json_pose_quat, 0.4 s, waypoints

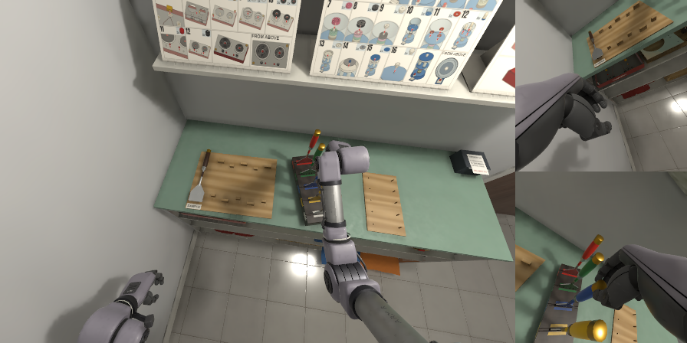R 560 -313 324, 0 0 -100, 95 -33 0, 14, tips 13 33 124, 22 61 125, 5 63 125, -11 40 61, -27 37 55. L 194 337 214, -21 0 -98, -98 4 21, 26, tips 15 -26 124, 22 -68 126, 5 -68 126, -11 -40 66, -27 -38 59. Base. Camera 221 -7 993, 44 -5 -90, -11 -99 0
{"right": {"position": [0.560, -0.313, 0.324], "rotation": [0.001, 0.814, 0.580, 0.000], "gripper": 0.014, "thumb": [0.013, 0.033, 0.124], "index": [0.022, 0.061, 0.125], "middle": [0.005, 0.063, 0.125], "ring": [-0.011, 0.040, 0.061], "little": [-0.027, 0.037, 0.055]}, "left": {"position": [0.194, 0.337, 0.214], "rotation": [0.078, 0.690, -0.716, -0.072], "gripper": 0.026, "thumb": [0.015, -0.026, 0.124], "index": [0.022, -0.068, 0.126], "middle": [0.005, -0.068, 0.126], "ring": [-0.011, -0.040, 0.066], "little": [-0.027, -0.038, 0.059]}, "base": [0.000, 0.000, 0.000]}

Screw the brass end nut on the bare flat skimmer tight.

{"right": {"position": [0.561, -0.314, 0.325], "rotation": [0.001, 0.976, 0.218, -0.002], "gripper": 0.000, "thumb": [0.021, 0.073, 0.102], "index": [0.020, 0.041, 0.116], "middle": [0.005, 0.042, 0.114], "ring": [-0.011, 0.041, 0.058], "little": [-0.027, 0.038, 0.053]}, "left": {"position": [0.195, 0.337, 0.214], "gripper": 0.027, "index": [0.023, -0.068, 0.126], "ring": [-0.012, -0.040, 0.065]}}
